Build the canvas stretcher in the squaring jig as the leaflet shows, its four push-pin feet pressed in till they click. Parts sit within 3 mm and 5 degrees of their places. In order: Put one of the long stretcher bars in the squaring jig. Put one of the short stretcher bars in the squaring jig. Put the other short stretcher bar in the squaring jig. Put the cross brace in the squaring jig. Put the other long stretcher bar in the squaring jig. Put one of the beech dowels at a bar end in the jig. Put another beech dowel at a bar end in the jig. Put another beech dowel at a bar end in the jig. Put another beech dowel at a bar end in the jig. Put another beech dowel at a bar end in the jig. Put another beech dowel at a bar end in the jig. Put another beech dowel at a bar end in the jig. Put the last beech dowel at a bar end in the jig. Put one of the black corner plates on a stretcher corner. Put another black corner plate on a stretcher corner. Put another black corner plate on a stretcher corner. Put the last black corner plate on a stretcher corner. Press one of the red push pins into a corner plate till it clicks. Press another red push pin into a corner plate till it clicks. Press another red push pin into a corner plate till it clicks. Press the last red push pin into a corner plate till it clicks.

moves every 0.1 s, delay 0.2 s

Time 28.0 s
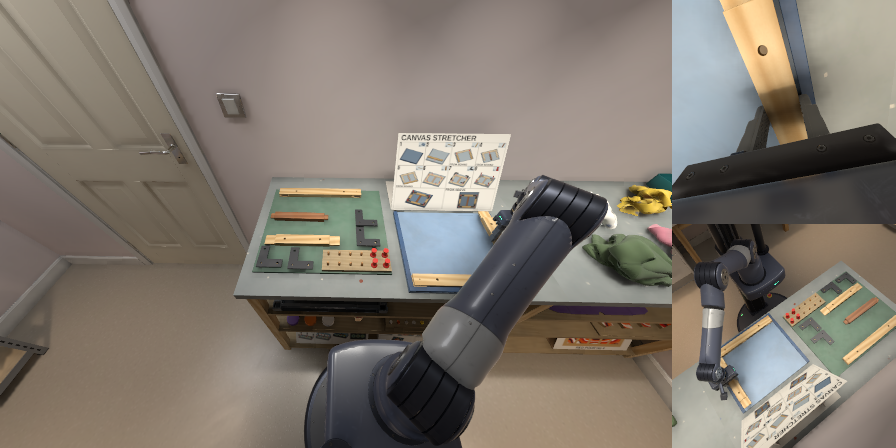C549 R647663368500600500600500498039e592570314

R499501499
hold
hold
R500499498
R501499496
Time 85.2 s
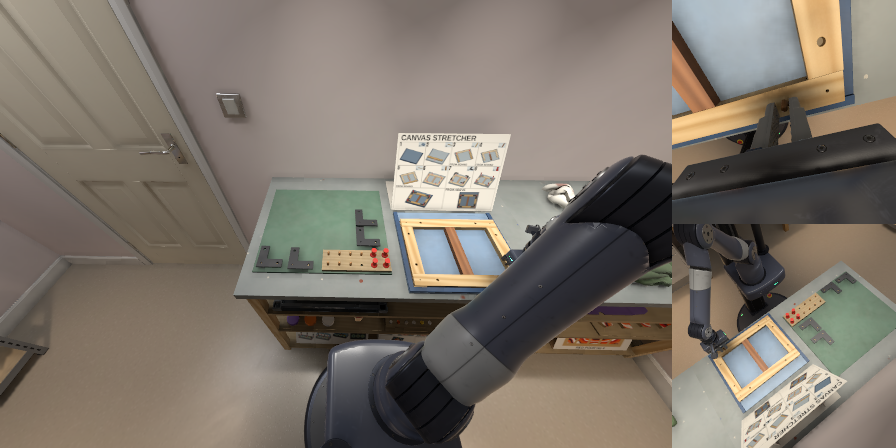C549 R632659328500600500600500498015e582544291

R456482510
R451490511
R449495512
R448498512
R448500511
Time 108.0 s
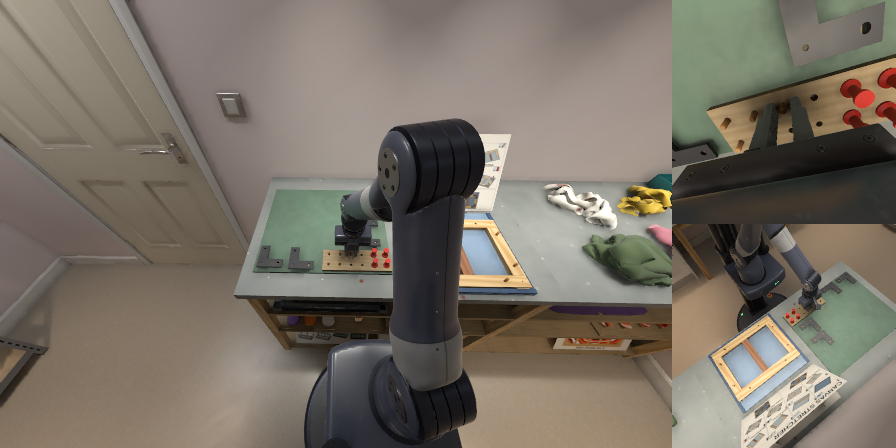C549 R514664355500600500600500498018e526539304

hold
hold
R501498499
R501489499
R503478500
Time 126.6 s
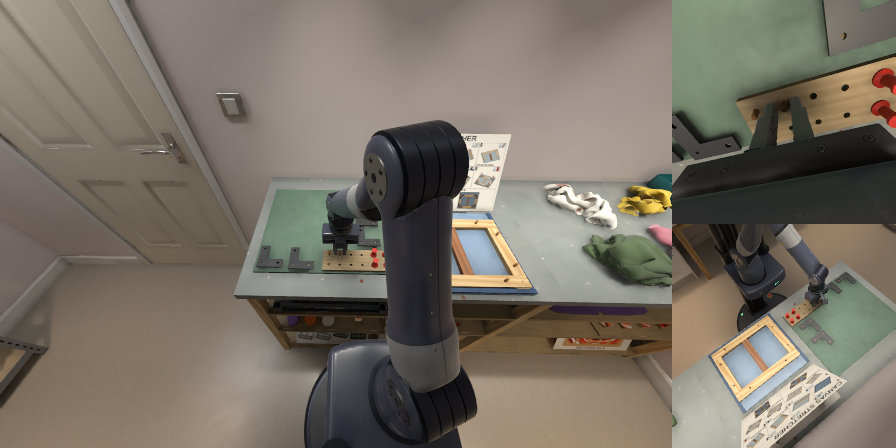C549 R504663356500600500600500498018e522540304

R500500499500500500481
hold
R501499500
hold
R501497500
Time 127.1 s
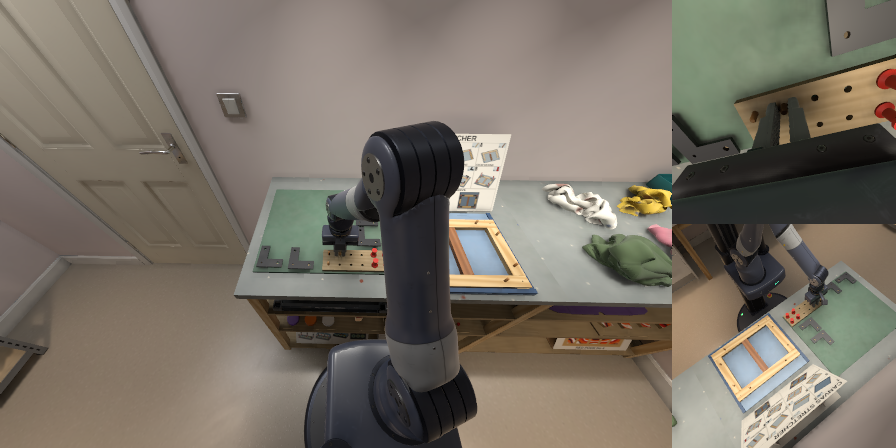C549 R504665355500600500600500498009e521540305

R501489499
R502478500
R512469503
R525465507
R538472512
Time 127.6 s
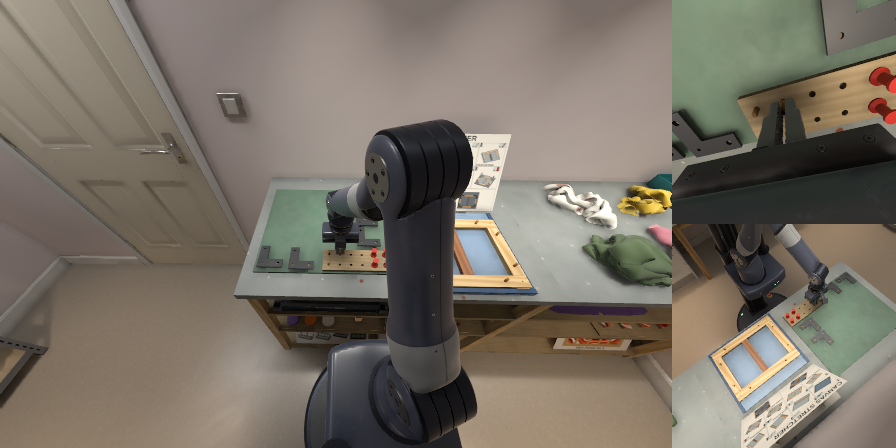C549 R505658356500600500600500498006e524537300

R547482515
R552491517500500500500
R553496517
R553499517
R553500517
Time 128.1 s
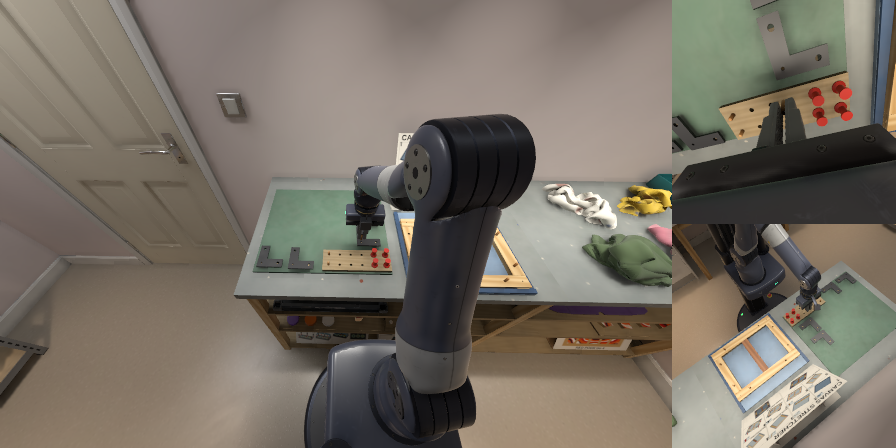C549 R525647362499600500600501498006e533535298

R553502517
R553505517
R551509516
R547514515
R533517511
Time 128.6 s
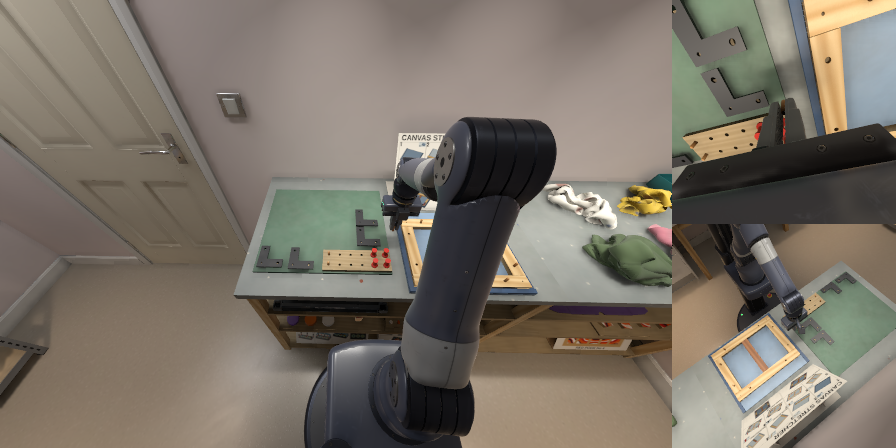C549 R556649372499600500600501498006e547540307

R519518506
R508512502
hold
hold
hold
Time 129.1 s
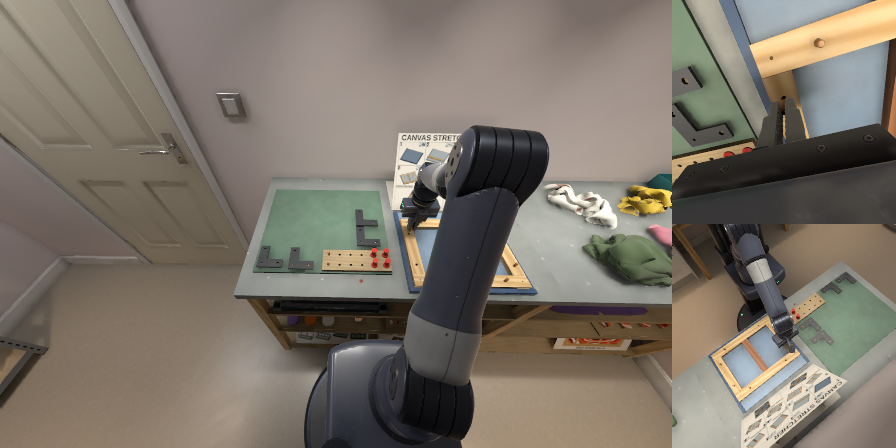C549 R568656376500600500600500498006e552545312

hold
hold
R499499499
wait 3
R500503498
R500506497
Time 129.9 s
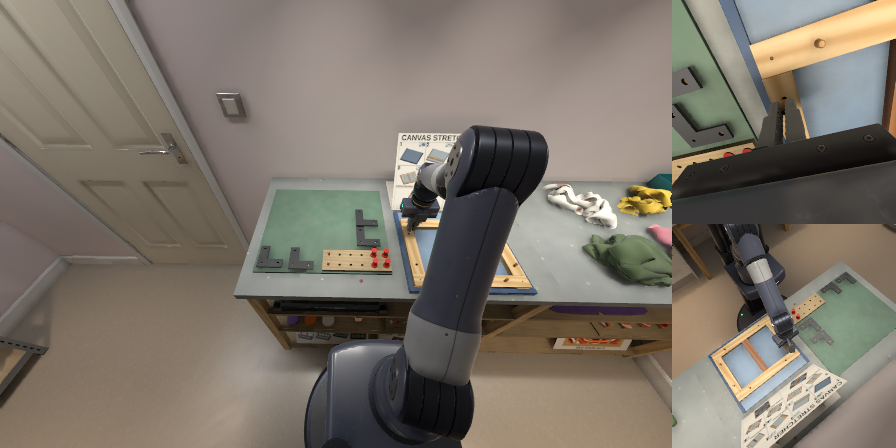C549 R568656376500600500600500498006e552545312

R500508498
R500508498
R500508499
R500508499
R500505499
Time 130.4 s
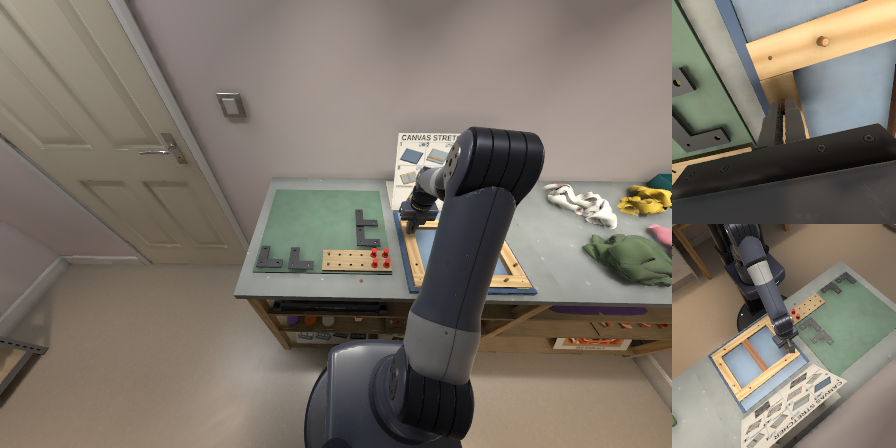C549 R568660376500600500600500498006e552546314

hold
hold
R500500499500500500510
R500500499500500500509
hold
hold
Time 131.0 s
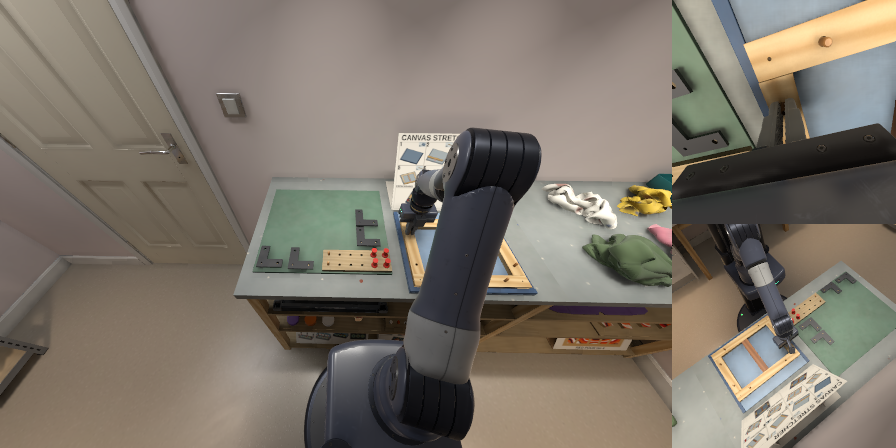C549 R568662376500600500600500498014e552547315

R500494500
R500485500
R492477496500500500503
R478474489
R465478484
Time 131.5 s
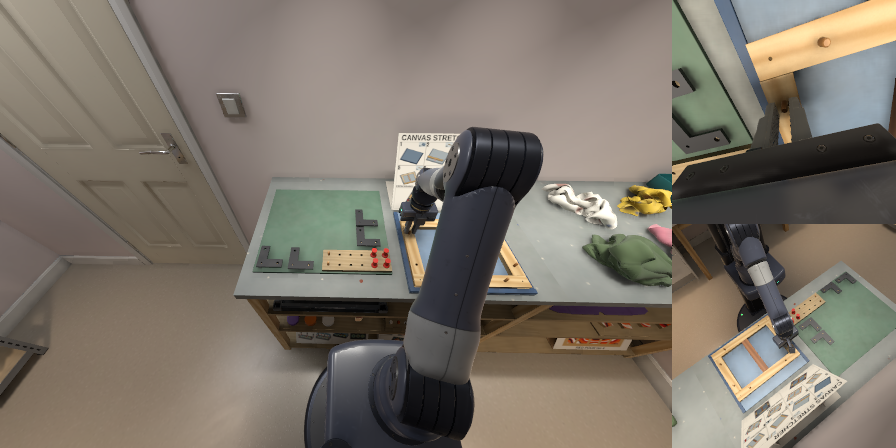C549 R568658376500600500600500498015e551544312

R456486481
R452493479
R451497478
R451499478
R451500479
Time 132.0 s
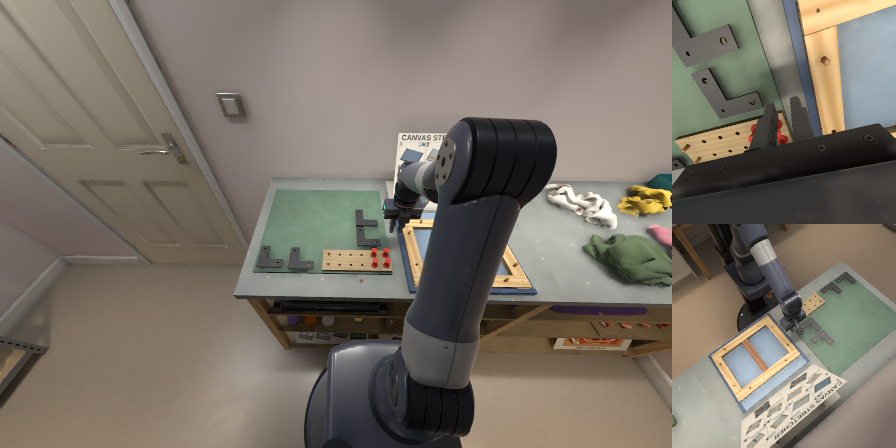C549 R547650367500600500600500498018e540537301

R451500479
R452500479
R451501479
R452502479
R452505479
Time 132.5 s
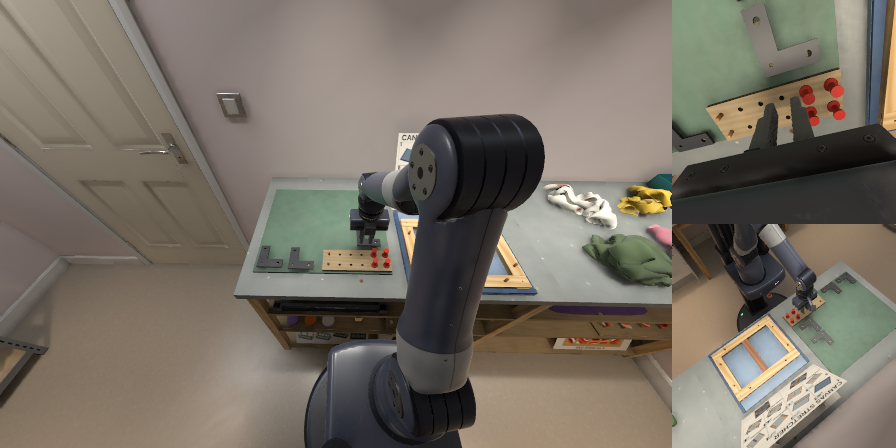C549 R522650357501600500600499498018e532534296

R453509479
R462513483
R475517489
R488514495
hold
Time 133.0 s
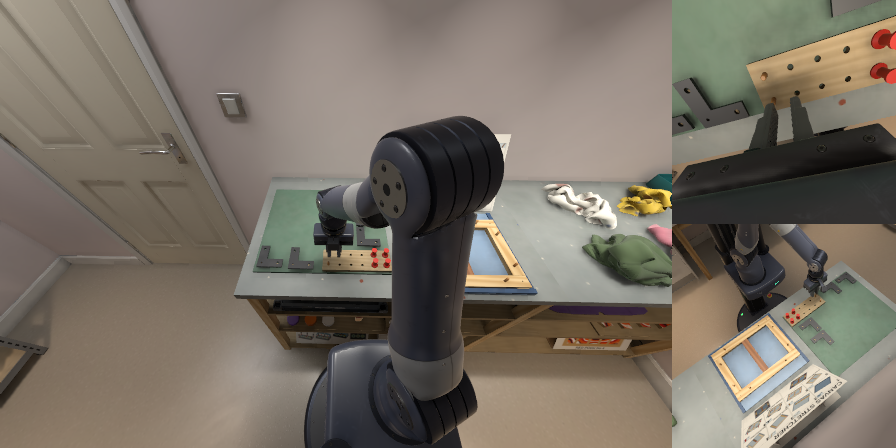C549 R496655346501600500600499498018e520535294

R500501499
hold
hold
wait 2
R502499500
hold
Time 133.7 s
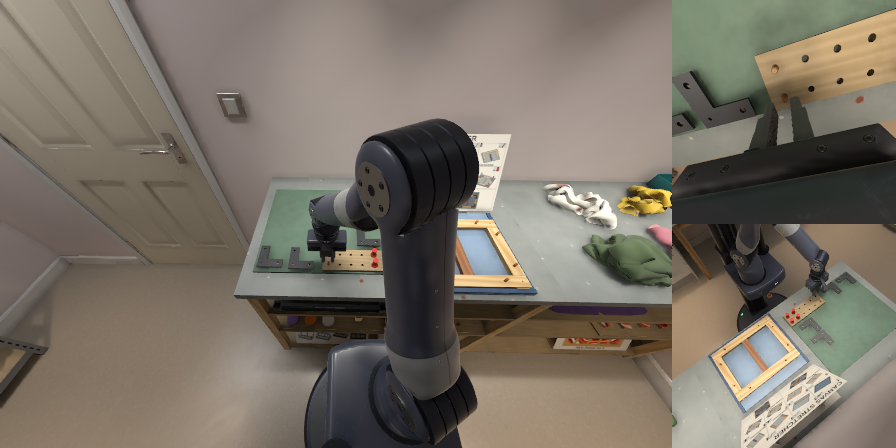C549 R494658346500600500600500498018e519536295

hold
hold
R501506500
R501513500
R501515500
R501512499
